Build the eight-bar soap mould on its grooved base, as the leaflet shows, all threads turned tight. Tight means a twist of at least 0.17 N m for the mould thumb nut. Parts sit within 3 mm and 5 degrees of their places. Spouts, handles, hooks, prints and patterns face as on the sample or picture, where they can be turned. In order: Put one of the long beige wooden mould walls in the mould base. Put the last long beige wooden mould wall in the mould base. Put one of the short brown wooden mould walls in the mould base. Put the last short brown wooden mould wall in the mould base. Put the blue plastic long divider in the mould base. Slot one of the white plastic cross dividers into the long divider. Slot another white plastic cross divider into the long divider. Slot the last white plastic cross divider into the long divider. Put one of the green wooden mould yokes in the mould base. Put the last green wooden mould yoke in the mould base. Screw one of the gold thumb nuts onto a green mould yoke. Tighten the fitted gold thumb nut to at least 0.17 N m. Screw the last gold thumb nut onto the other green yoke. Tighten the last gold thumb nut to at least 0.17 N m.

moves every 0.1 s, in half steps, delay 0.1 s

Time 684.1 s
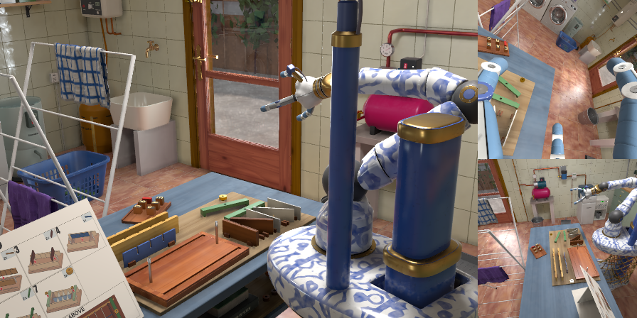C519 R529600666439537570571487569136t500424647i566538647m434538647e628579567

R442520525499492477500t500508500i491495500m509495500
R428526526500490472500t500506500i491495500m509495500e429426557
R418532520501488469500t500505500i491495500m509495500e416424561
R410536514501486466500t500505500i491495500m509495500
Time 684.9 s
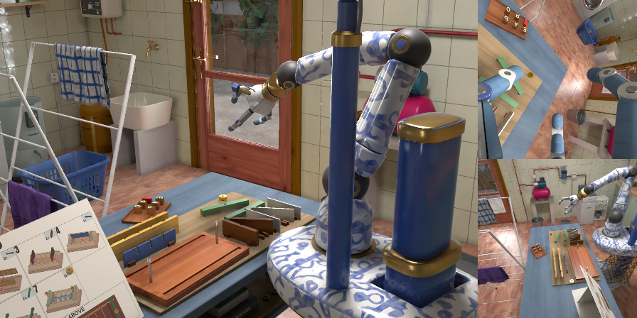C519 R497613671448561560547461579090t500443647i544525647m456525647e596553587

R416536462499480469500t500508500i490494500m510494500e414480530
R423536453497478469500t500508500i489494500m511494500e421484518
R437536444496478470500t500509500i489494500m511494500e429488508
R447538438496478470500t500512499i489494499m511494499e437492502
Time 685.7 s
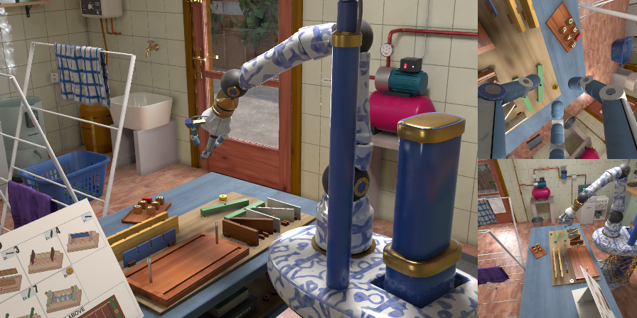C519 R471630649464583542500454589039t500468647i522513647m478513647e564546592

R457534453491474475500t500503499i493496498m507496498
R449534460491472475500t500512495i481489491m519489491
R441540467490472476500t500503500i500500501m500500501
R438544472488472477500t500508498i493496497m507496497
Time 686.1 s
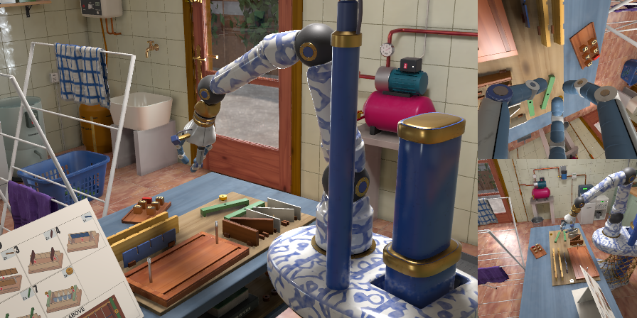C519 R462638639474591532475461589015t500479644i511506643m489506643e541547576

R435542473487470479500t500497503i510506504m490506504
R431540473487470479500
R430540474487470479500
R430540474486470481500
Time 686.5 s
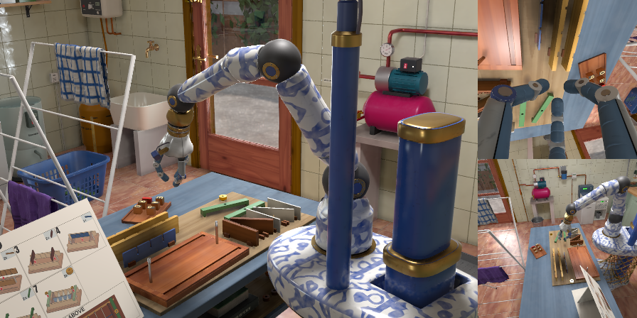C519 R448646633484597520451475584025t500478646i517510646m483510646e521555574

R431540475485470482500
R433540476484470484500
R438542479485474487500
R448542482488478489500
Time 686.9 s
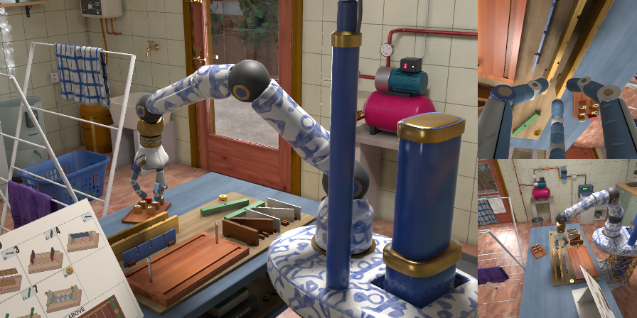C519 R434655627495600507432491573029t500478647i519511646m481511646e504567579

R460538485491482492500
R472534489493486496500
R484524496
R494516499497498501500
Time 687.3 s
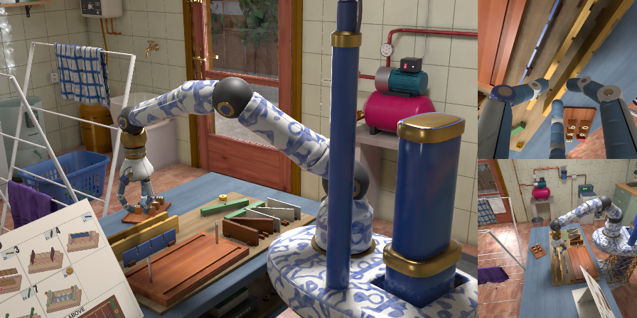C519 R427663624500600501424500564029t500478647i520511646m481511646e494578584

hold
R500502500500500500500
hold
hold
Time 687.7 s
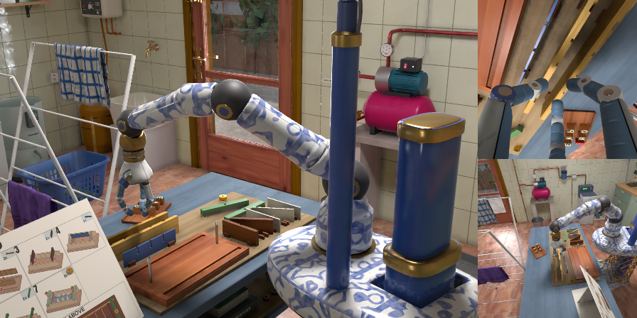C519 R426665624500600500423500564029t500478647i520511646m481511646e493579585

R501506498
R502516497
R500530491e492510486
R502540488503502499500e489514482
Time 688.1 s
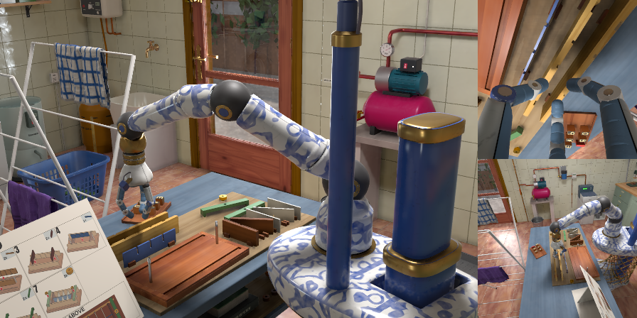C519 R426667623500600500423500564029t500478647i520511646m481511646e493579585

R502544488
R503542490
R502534497
R501528498t500503500i498499500m502499500
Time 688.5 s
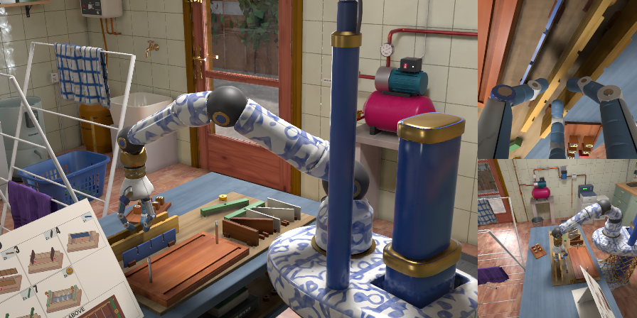C519 R427676621501600501424500565029t500478647i520511646m481511646e491582582

R502522501t500506500i493496501m506496501
R502516501i491495500m509495500
Rt500506500i496497500m504497500
Ri498499499m503498499
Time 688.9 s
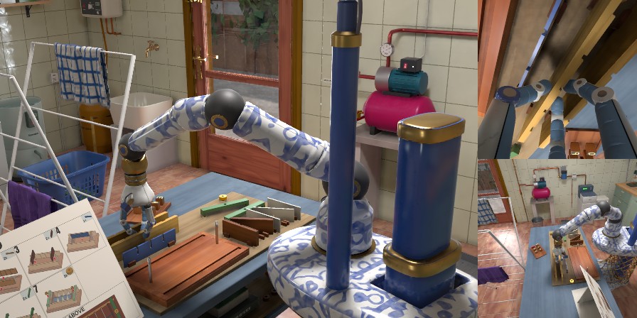C519 R427680621501600501424500565017t500482647i514508647m486508647e490584582

Rt500510495i488493493m511493493
Rt500519489i477486484m522487484
Rt500522486i474484480m526484480
Rt500522486i482485485m518486485
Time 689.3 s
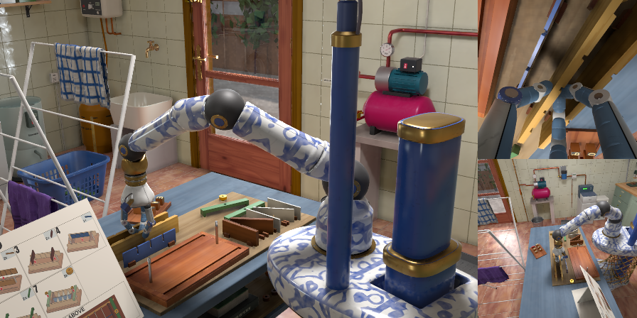C519 R427680621501600501424500565006t500485646i506507643m494507643e490584582

Rt500524485i482484484m518485485
Rt500525485i481483484m519484485
Rt500526484i480483482m520483483
Ri480482482
R500498500t500525485i481482483m519482484
Rm518482484
Rt500524485i482482483m517482484
R500498500t500524486i483482484m516483485
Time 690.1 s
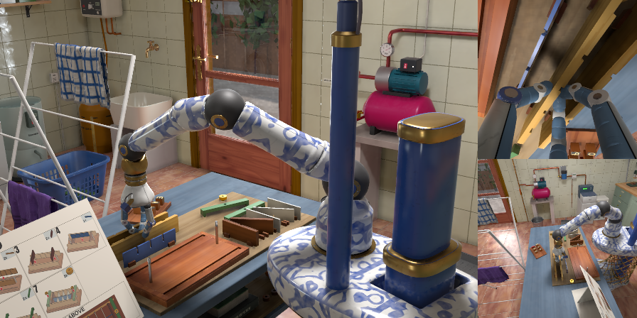C519 R427680621501600501424500565005t500485646i505506643m495506643e490584582

R500494500i484483485m515483486
R500490500t500524486
R500482500i485483486m514483487
R500472500t500523486i486483486
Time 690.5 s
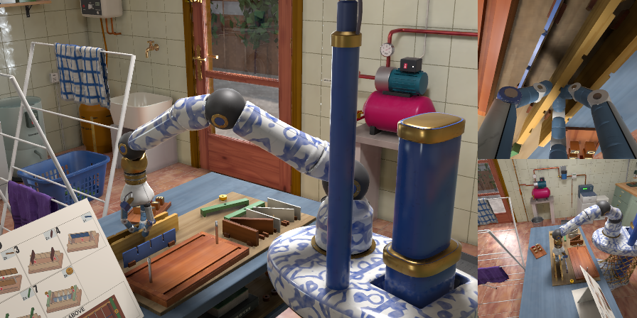C519 R427679621500600501424500565005t500484646i505506643m494506643e490584582

R500470500
R500476500i487483487m513483488
R500486500
hold
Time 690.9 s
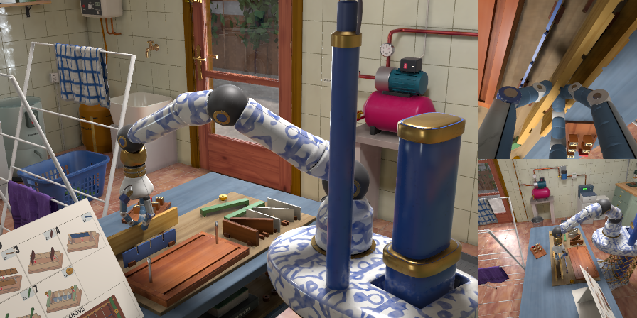C519 R426674621500600501424499565005t500484646i506505643m494506643e491582582

R502498501
hold
Rt500525485i487482487m512483488
hold
Rm511482488
hold
R500500500
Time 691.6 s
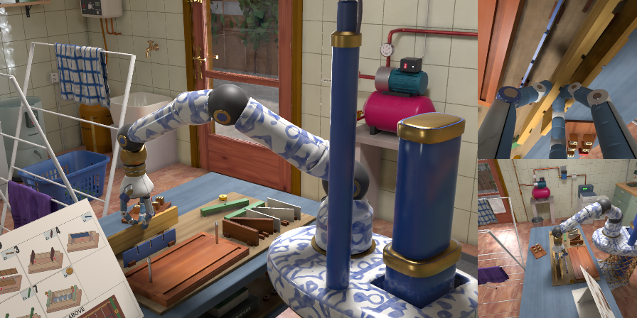C519 R427673621500600501424499565005t500484646i506505643m494505643e492581582

Ri488482488m510482489
hold
hold
R501492498t500523487i481487484m519487484
R501484498
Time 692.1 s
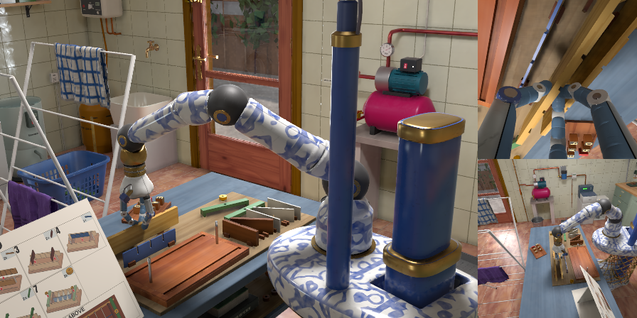C519 R427673621501600501424500565005t500484646i506505644m494505643e492581582

R501474498500496500500
R501468498500490500500
R505464496500480500500m518487485
R507466492498470499500
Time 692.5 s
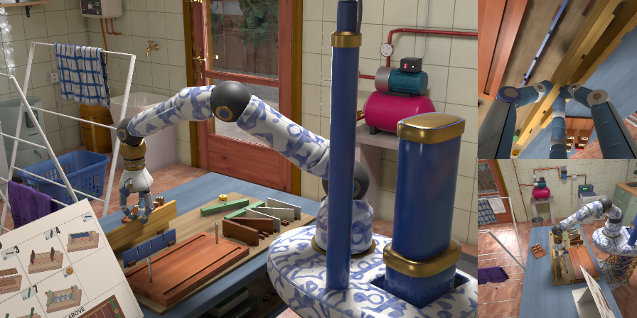C519 R427668621500600501421499561005t500484646i505506643m495506643e493579582

R510472490498458499500
R510480487500448500500t500522488i482487485
R513484485501444498500e516482495
R514488483499442497500e514484496
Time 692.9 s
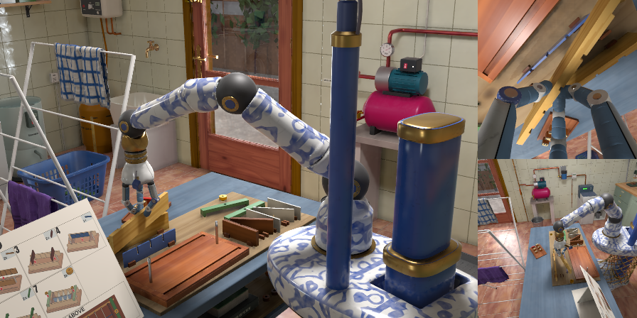C519 R429663618500600501405500533005t500484646i505506643m495506643e497575583

R513488485498440499500
R513488485498440499500
R513488485498440499500
R513490485498442499500
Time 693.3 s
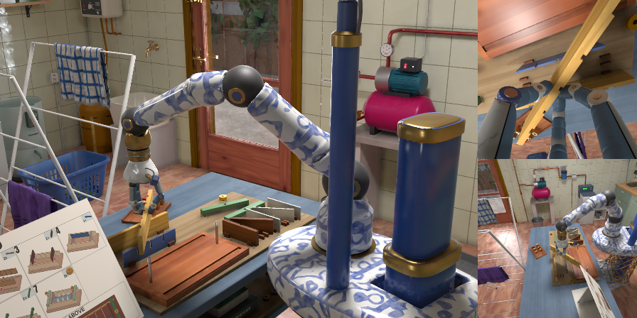C519 R432661615501600501400501490005t500484646i505506643m495506643e500571583

R512488486500442500500
R513488485501440498500
R513488485501440498500
R513490485498440499500m518487486
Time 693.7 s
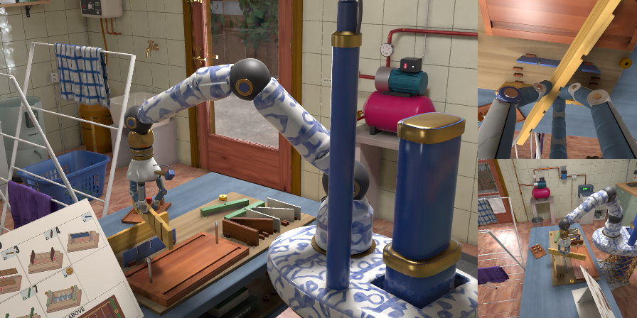C519 R434659612500600502414501449005t500484646i505506643m495506643e504567584

R513488485498442499500e516486500
R513488485498440499500
R513488485500440500500
R513488485501442498500
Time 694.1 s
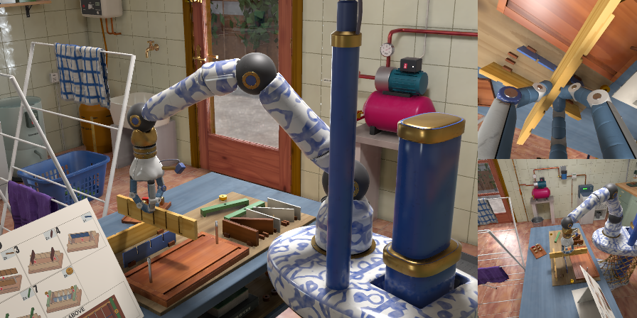C519 R437656608500600501443501418005t500484646i505506643m495506643e508564584

R513488485501442498500
R513488485499440497500t500521488m517487486
R513488485498440499500
R512488486498440499500
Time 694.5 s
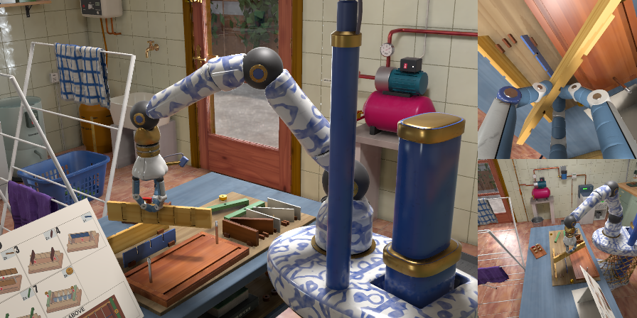C519 R440654605500600502483502401005t500484646i505506643m495506643e512561586

R513490485500440500500
R513488485500440500500t500522488m518487485
R513488485498440499500
R512488486499442497500e515490497
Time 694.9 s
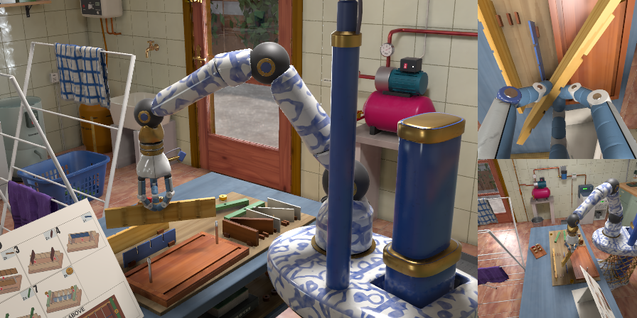C519 R442652602500600502527502404005t500484646i505506643m495506643e516558587

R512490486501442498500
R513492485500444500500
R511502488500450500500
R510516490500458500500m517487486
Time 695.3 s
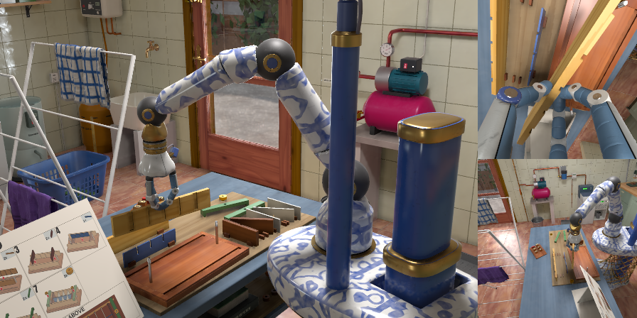C519 R445651599500600502563501423005t500484646i505506643m495506643e519556587

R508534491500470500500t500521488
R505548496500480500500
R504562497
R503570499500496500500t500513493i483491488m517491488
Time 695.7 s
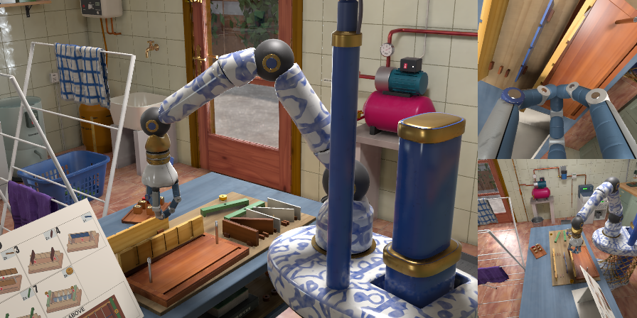C519 R446659598500600502578501437000t500492643i505502642m494502642e518557588

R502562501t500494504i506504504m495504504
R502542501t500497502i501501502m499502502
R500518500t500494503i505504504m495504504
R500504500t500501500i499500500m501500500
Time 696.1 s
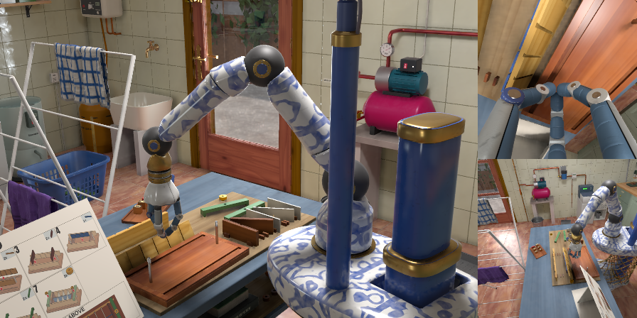C519 R447670598500600502578501438003t500489645i508504645m492504645e513560589

Rt500499502i503502502m497502502
R499500502t500496501i506504501m494504501
R494500506t500489501i511507501m489507501
R487500511t500489500i510506500m490506500
R478502520m493504500
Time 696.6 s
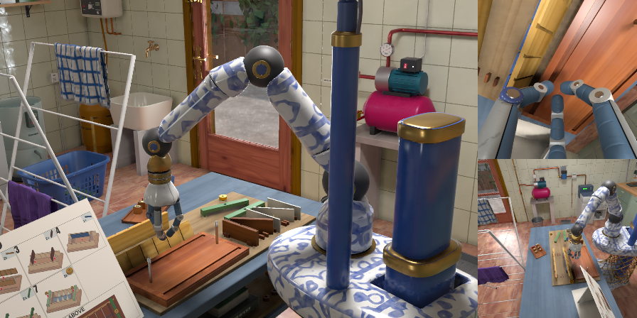C519 R446670598499600502578502438015t500484647i513508646m487508646e512561589

R469504526497502501500
R464506532
R464508532
R468510528499500502500
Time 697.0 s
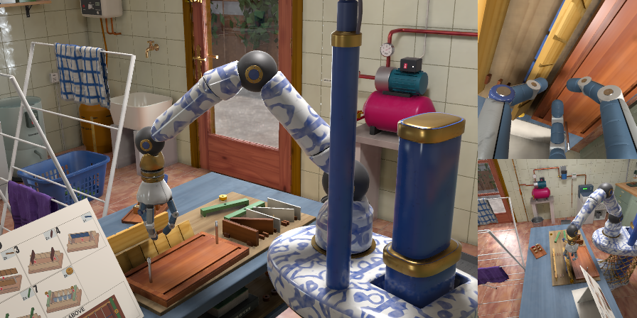C519 R440671603500600500578501437031t500476647i520512646m480512646e508565593

R476510519
R487510511499502502500
R495508504
hold
